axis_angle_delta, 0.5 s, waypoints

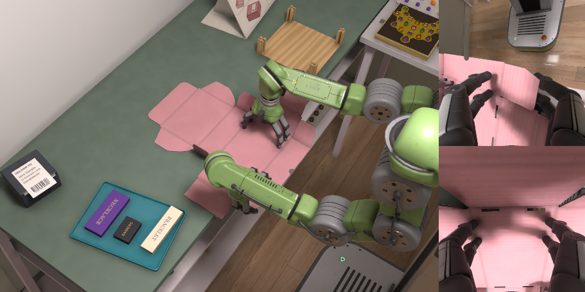R 524 -70 16, 0 0 -100, -100 1 0, 113, tips 18 -65 147, 18 65 147, -18 65 147, -18 -65 147. L 420 142 11, -22 -45 -87, -10 89 -44, 70, tips 18 44 147, 18 -42 147, -18 -43 147, -18 43 147. Base. Camera 58 916 1365, 33 -51 -80, -82 -57 3

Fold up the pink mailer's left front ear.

right position: -0.2 -0.1 -0.9; rotation: -0.36 -0.79 -0.49 0.3; gripper: 9.9; thumb: 0.1 0.0 0.0; index: 0.0 -0.6 0.2; middle: 0.0 -0.5 0.2; ring: 0.0 0.6 0.2
left position: -0.3 -6.5 5.4; rotation: 0.97 0.00 -0.24 18.0; gripper: 6.9; thumb: 0.0 -0.2 0.0; index: 0.0 0.0 0.0; middle: 0.0 0.0 0.0; ring: 0.0 0.0 0.0
